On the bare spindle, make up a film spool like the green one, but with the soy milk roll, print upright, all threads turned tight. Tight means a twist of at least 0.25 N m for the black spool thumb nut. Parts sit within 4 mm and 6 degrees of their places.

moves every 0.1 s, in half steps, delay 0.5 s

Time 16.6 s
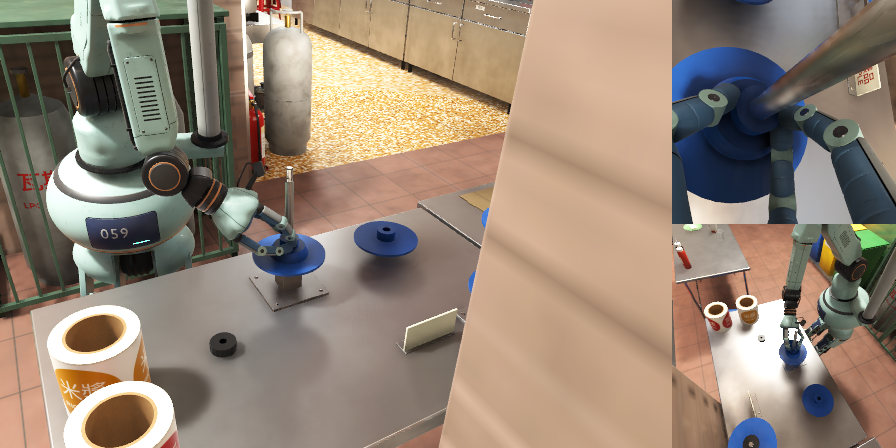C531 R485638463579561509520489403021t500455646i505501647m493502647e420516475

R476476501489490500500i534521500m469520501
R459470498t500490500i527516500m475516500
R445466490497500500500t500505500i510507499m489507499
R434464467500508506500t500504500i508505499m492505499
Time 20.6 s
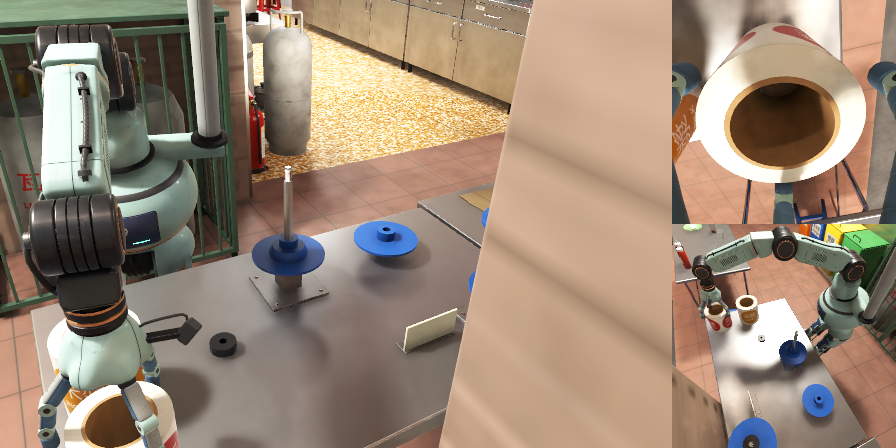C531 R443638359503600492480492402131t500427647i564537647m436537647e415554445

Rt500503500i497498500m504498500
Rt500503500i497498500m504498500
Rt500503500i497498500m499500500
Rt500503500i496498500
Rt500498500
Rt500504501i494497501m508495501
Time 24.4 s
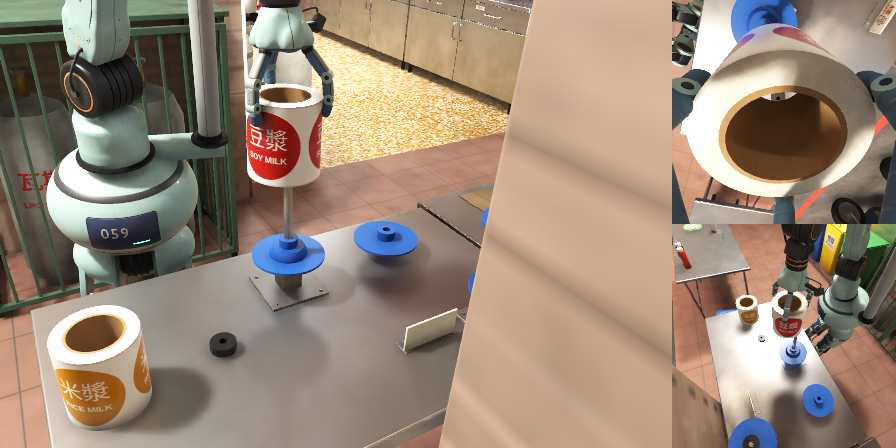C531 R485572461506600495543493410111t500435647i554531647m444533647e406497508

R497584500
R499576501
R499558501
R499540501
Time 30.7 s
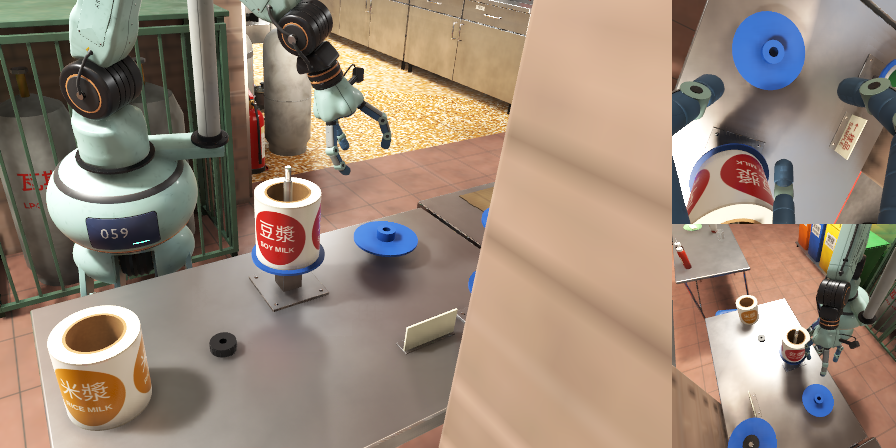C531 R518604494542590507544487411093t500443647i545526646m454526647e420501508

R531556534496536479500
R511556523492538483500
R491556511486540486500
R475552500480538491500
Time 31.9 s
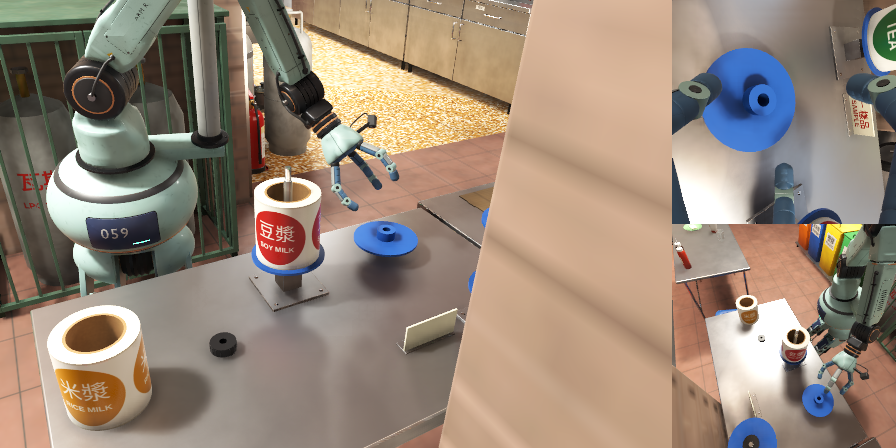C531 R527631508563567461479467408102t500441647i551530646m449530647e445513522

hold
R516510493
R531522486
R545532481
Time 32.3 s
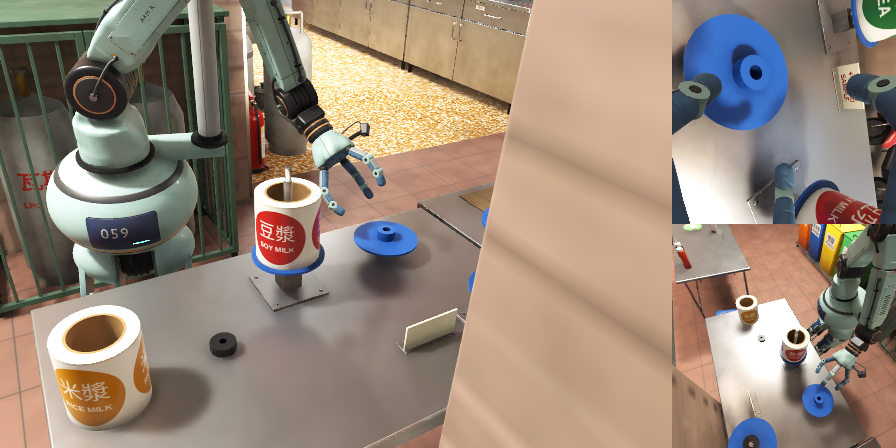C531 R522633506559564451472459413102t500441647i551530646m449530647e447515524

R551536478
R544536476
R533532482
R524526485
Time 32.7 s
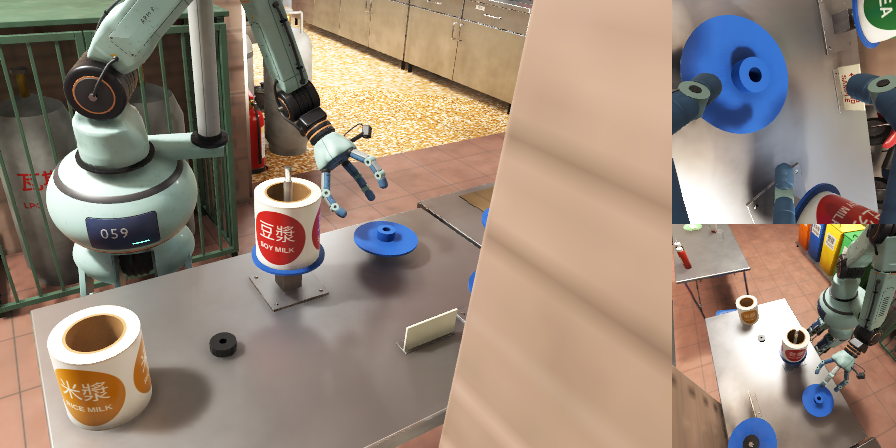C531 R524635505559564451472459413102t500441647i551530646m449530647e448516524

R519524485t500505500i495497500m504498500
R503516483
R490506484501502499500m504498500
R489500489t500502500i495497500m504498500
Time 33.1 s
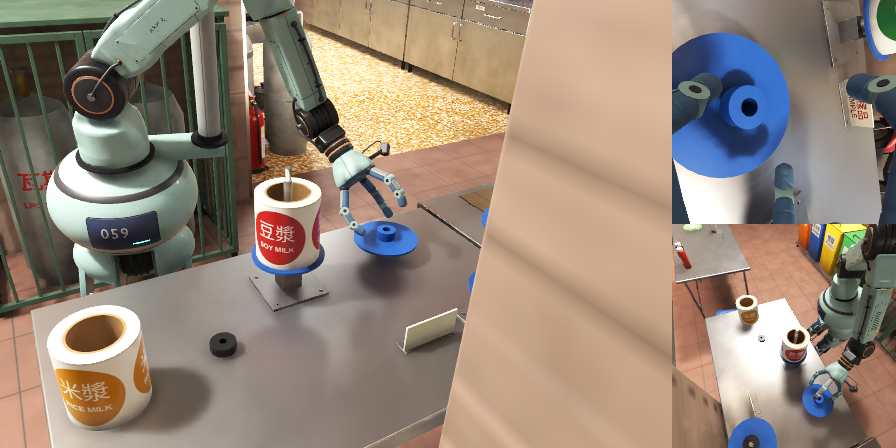C531 R534643500559564451472459413102t500441647i551530646m449530647e456524522

R494500497501502499500t500497500m504497500
R499500501503502497500i496497500m504497500
R500502503504502499500i496497500m504497500
R500502500504504499500i496497500m504498500
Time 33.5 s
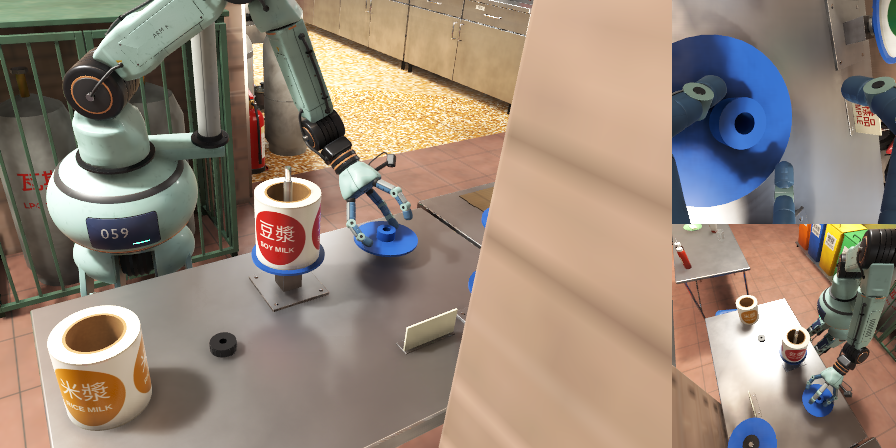C531 R537647497559564451472459413095t500444647i548528646m451528647e460529520

Ri496498500m504498500
R499500501501502499500i496498500m504498500
R499502501503502497500i496498500m504498500
R497502500503504497500i496498500m504498500
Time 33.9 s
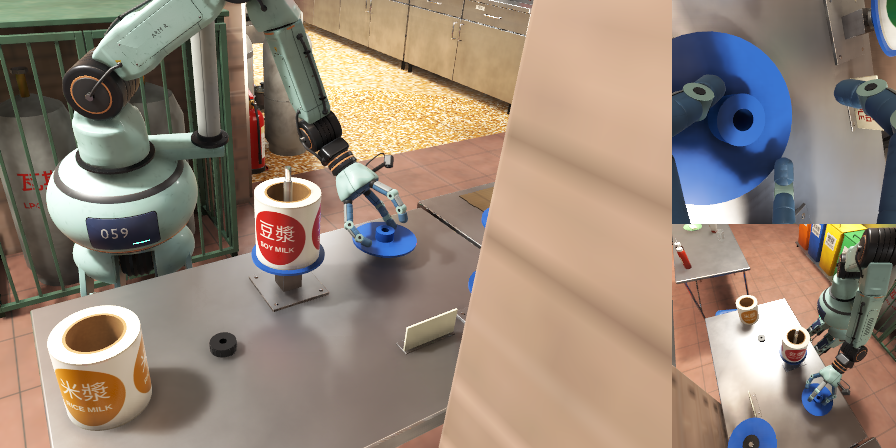C531 R535647496559564451470462413089t500443647i543525646m456525647e460528519

R497502500503504497500i496498500m504497500
R499502501503504497500i496498500m504497500
Ri496498500m505497500
R499502499503502497500i496498500m505498500
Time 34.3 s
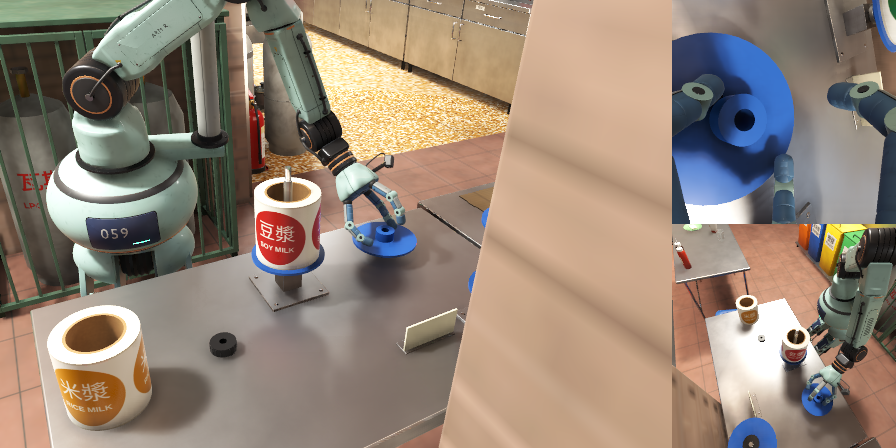C531 R535647496559565451468463413083t500443647i539522646m460523647e460528519

R497502500503504497500i496498500m505498500
R497502500503504497500i496497500m505497500
R497502500503504497500i496497500m505497500
R497502500504504499500i496498500m505497500
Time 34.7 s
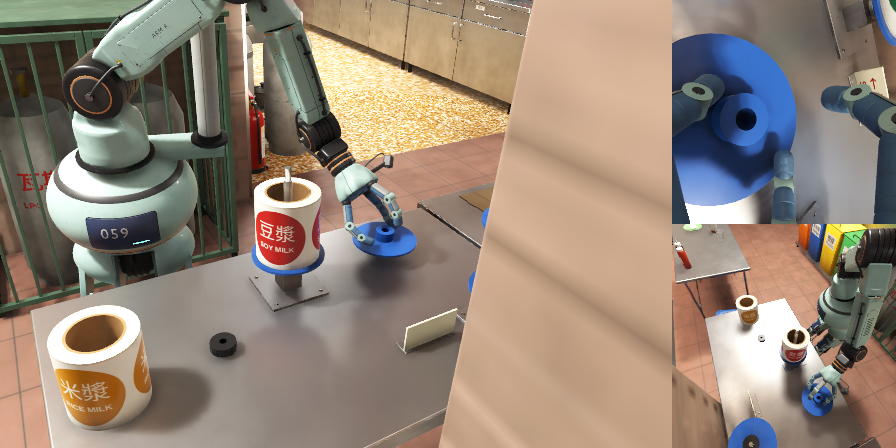C531 R534648496559564451464466413075t500443647i534520647m465520647e460529519

R497502500504504499500i496498500m505497500
R497502500504504496500i496498500m505497500
R497504500504506496500i496498500m505497500
R497504500504506496500i496498500m505497500
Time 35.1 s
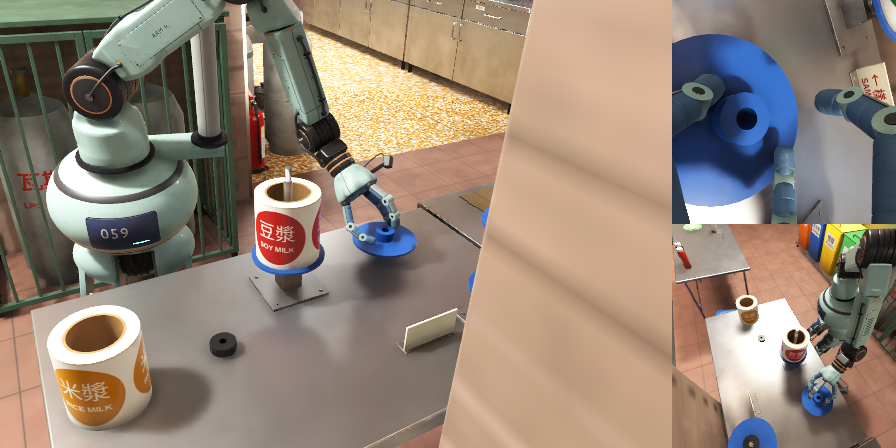C531 R534648496559564451461469413068t500443647i530517647m470517647e460529519

R497504503506506494500i496498500m505497500
R496504501506508494500i496498500m505497500
R497504500507508496500i496497500m505497500
R497504500507506496500i496497500m505497500
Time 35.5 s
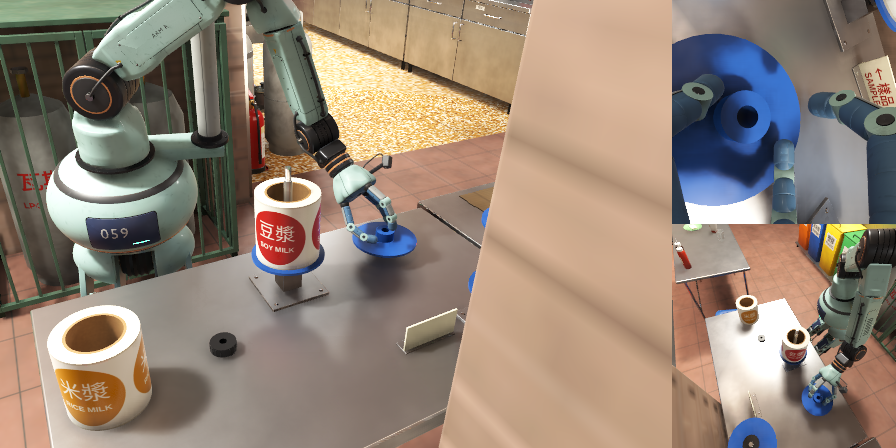C531 R533649496559564451458473414060t500443647i525514647m476514647e460529519

R497502500506506494500i496497500m505497500
R496504501506508494500i496498500m505497500
R497504503507508493500i496498500m505497500
R497504503507508493500i495498500m505497500
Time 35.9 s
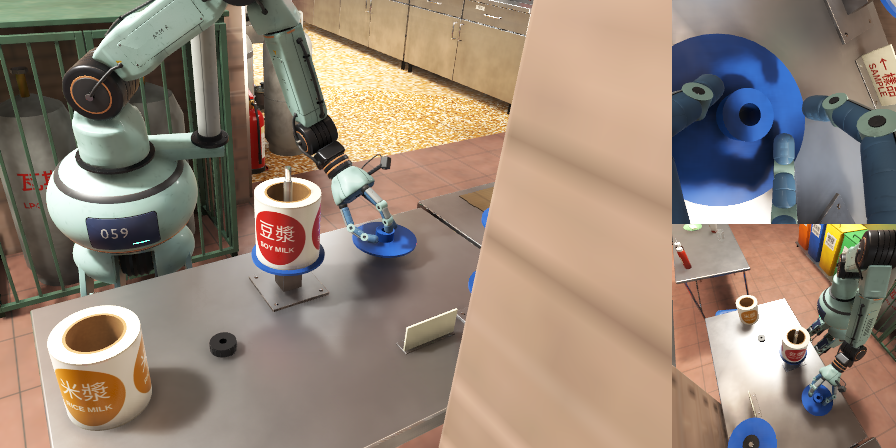C531 R533649497558564451452478415052t500443647i521512647m482511647e461529519

R496504501506508494500i495498500m505497500
R496504501507508496500i495497500m506497499
R497504503509508494500i495497500m506497499
R497504503507508493500i495497500
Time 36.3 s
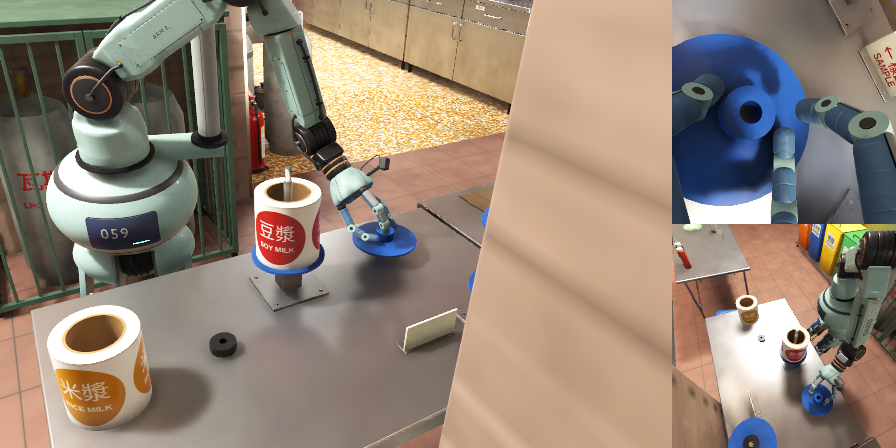C531 R532650497558564451447484417044t500443647i516509647m488507647e461530519

R496506501506508494500i495497500
R499504501506504497500i495497500
R503502503t500505500i495497497m504498498
R504500504500500500500t500509500i491495494m509495495
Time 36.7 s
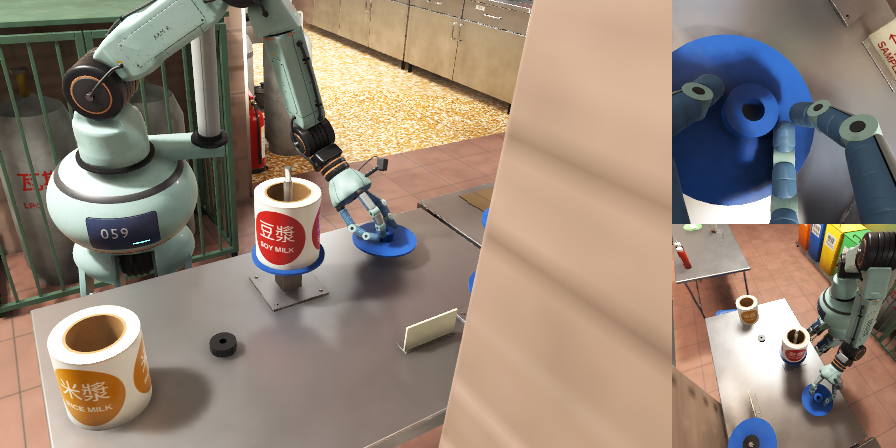C531 R531651497558565451442492419036t500443647i511507647m494504647e461530520

R503500506t500506500i496498499m502500500
Rt500500499m501501500
Rt500503500i494498497m506498497
Rt500507499i489495492m511495493
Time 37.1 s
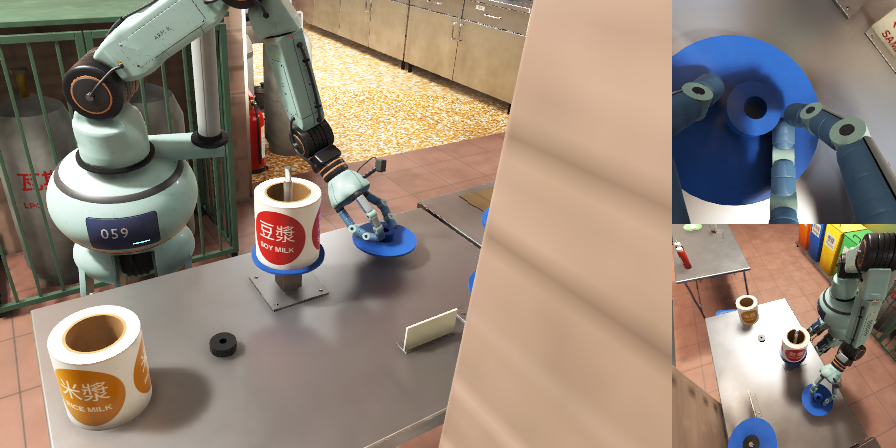C531 R531652498559565451438497422032t500443647i508504648m495502647e461531520

Rt500511499i486493490m515493490
R500496500
R500476500t500510499i486494492m516493491
R500452500t500510499
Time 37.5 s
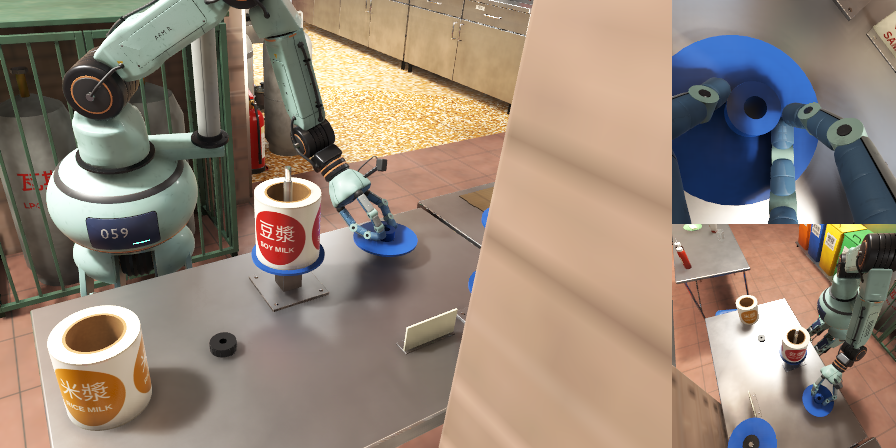C531 R531652499559565451438497422028t500447646i507503648m494502648e462531520

R499426499501502499500i485494492
R493408496501506499500t500510499
R482404490501508499500
R469406483501510499500
R455414474500512500500
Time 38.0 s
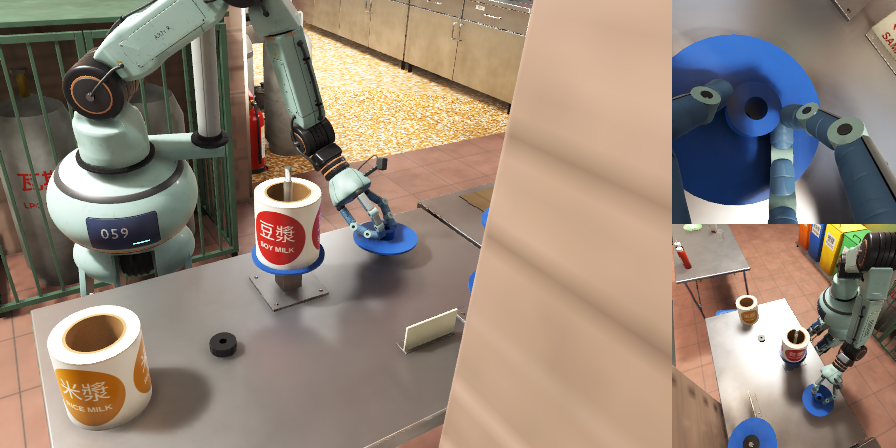C531 R531650498559565451438497422025t500450646i506501646m495501647e461529520

R445420470500514500500
R456444476500512500500
R479476487
hold
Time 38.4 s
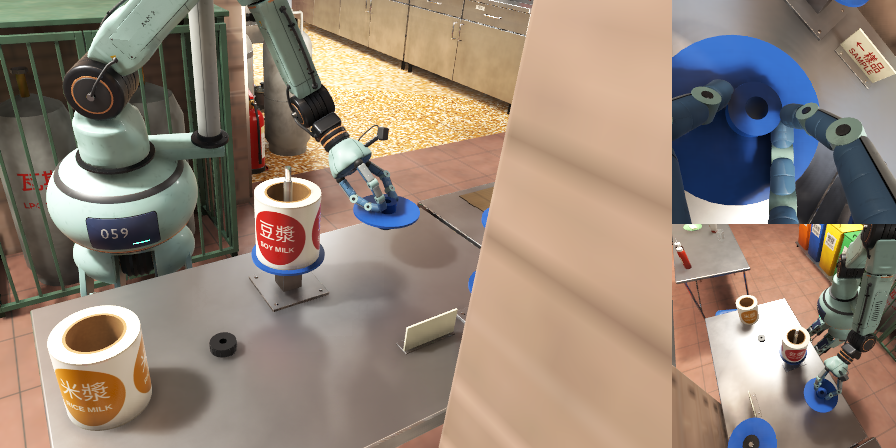C531 R529632497557565450435498424025t500450646i506501647m495501647e449516520

R503500500500502500500
hold
hold
R507496476500498500500
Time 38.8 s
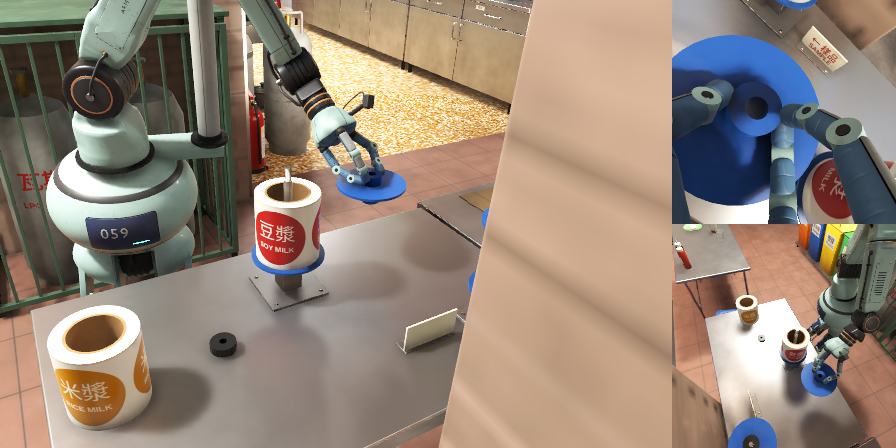C531 R520616492554565446429499429025t500450646i506501647m495501647e433505518

R515490449501496501500
R520484421501496501500
R522478405501494501500
R513472400500494500500
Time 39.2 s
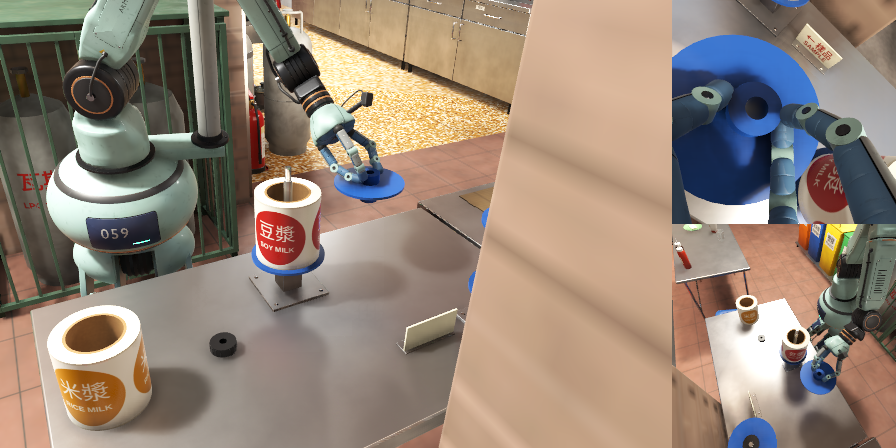C531 R519615491552565444428499431025t500450646i506501647m495501647e433505518

R496460405499496501500
R465444428
R437432456499504499500
R420428478499508499500
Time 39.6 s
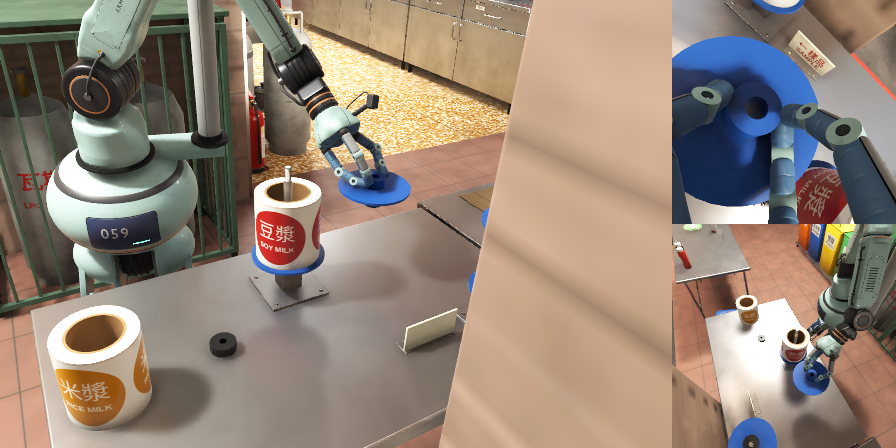C531 R522613481553566446429498429025t500450646i506501647m495501647e432505514

R415430491500510500500
R411438501500512500500
R408448512500514500500
R405462526501516501500
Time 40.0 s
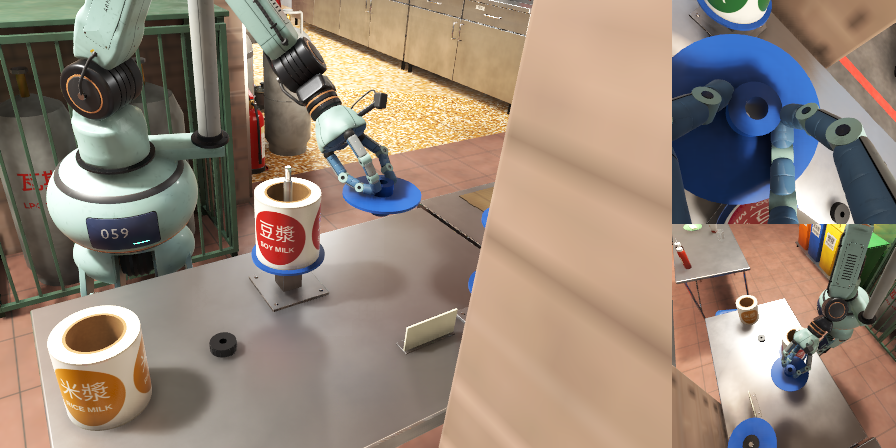C531 R520605461553566448432497427025t500450646i506501647m495501647e424503507

R409480536501516501500
R426494533500514500500
R447504526500512500500
R473506515500508503500
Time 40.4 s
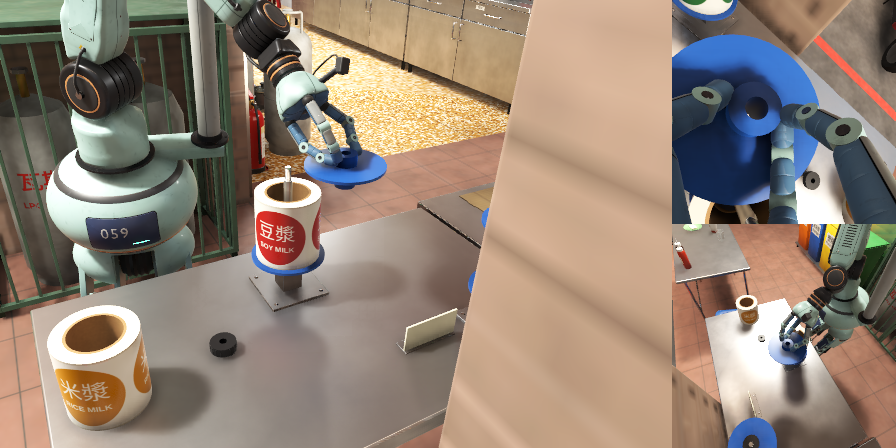C531 R502589458550566444427498432025t500450646i506501647m495501647e404495512

hold
hold
hold
hold
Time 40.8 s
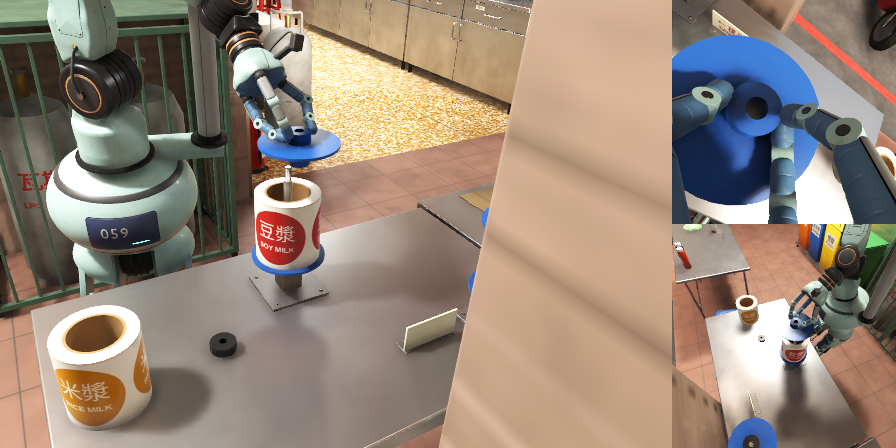C531 R483584464545566439420498440025t500450646i506501647m495501647e385493518

R500504503
R501508504
R503510506
R503510503
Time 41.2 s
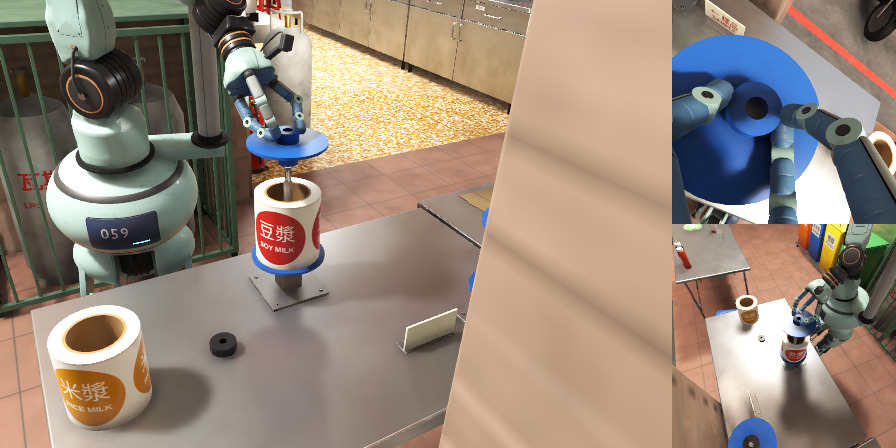C531 R479584466542566437418497442025t500450646i506501647m495501647e383493519

R501510501
R499510501
R499512501
R500512500
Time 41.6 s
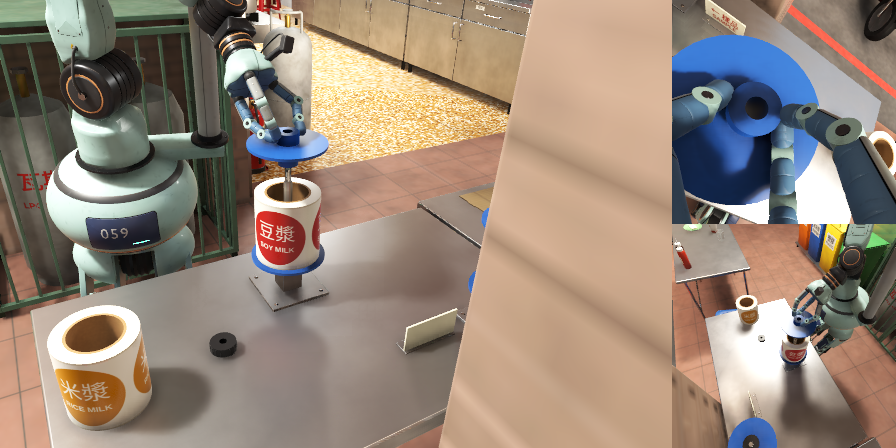C531 R479585466542566437418497443025t500450646i506501647m495501647e384493518

R500510500
R500510500
R500510500
R500510500
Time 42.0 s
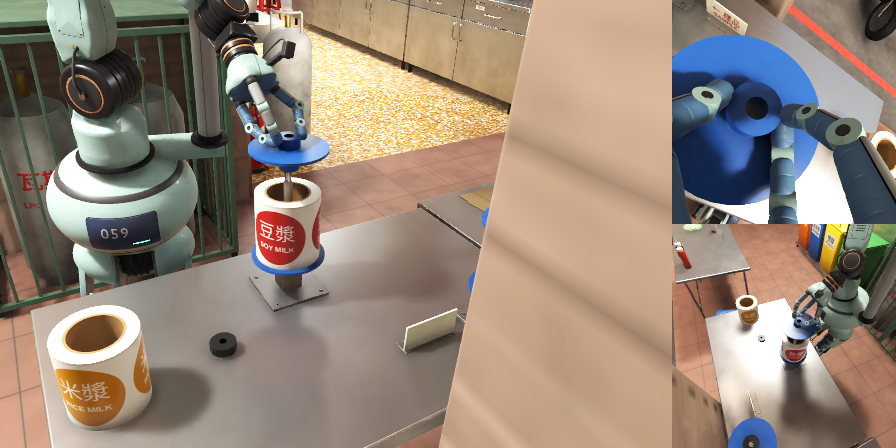C531 R480588467542566437418497443025t500450646i506501647m495501647e386493518

R500510500
R499512501
R499512501
R500510500
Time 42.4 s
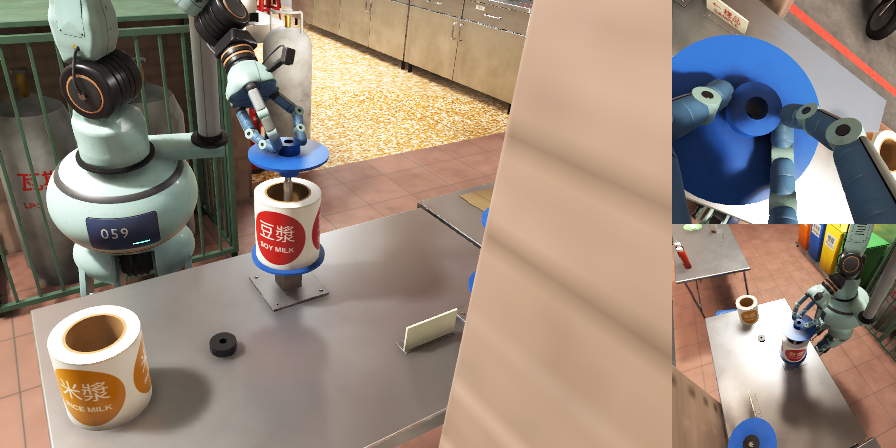C531 R480590467542566437418497442025t500450646i506501647m495501647e388493517

R499512499
R500498500
hold
hold
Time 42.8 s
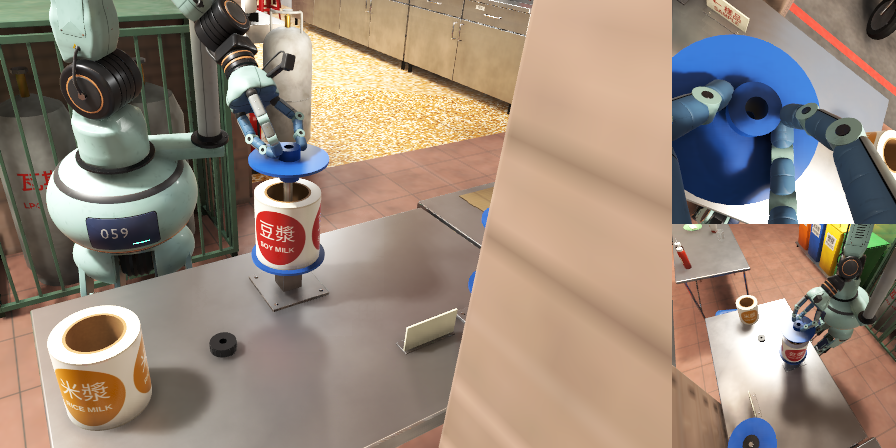C531 R480593467542566437418497442025t500450646i506501647m495501647e390493517

hold
hold
hold
R499500499
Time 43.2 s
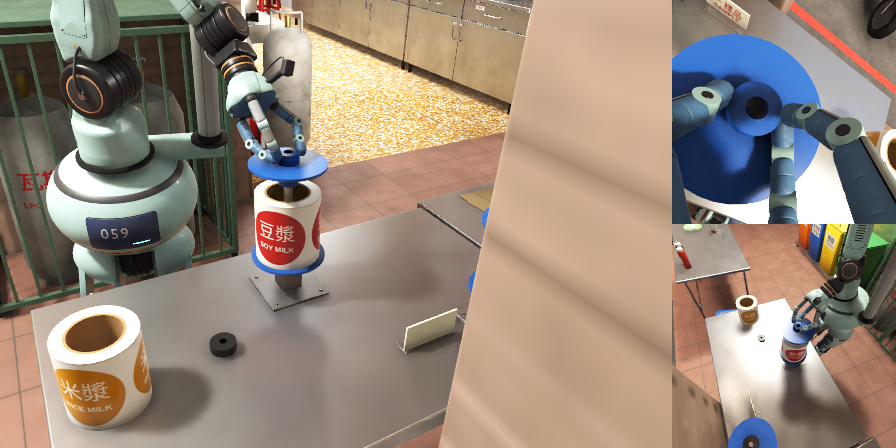C531 R480594467542566437418497442024t500450646i507501647m496501647e391493517

hold
R500502500
hold
R500502500
